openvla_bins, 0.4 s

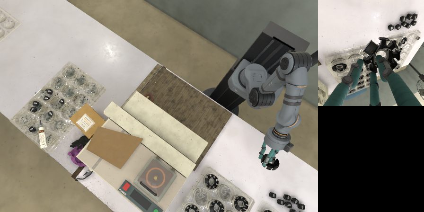R 565 288 1043, -1 79 61, 100 -1 3, 37. Base. Camera 1364, 1 -29 -96

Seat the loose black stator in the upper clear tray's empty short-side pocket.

110 151 134 142 114 122 0 128 128 128
